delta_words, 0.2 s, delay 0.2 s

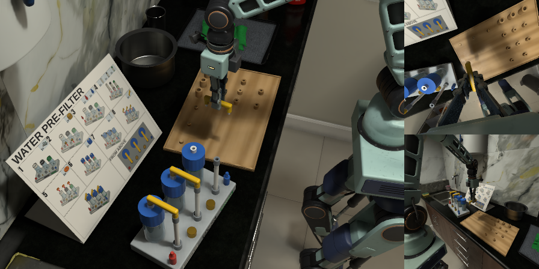R 46 872 881, 1 100 1, 45 -1 89, 12. Base. Camera 1082, 0 75 66, 100 0 0

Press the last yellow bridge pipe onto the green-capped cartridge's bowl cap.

R left 26 up 32 near 111 tipnear 1 cw 3 close 12
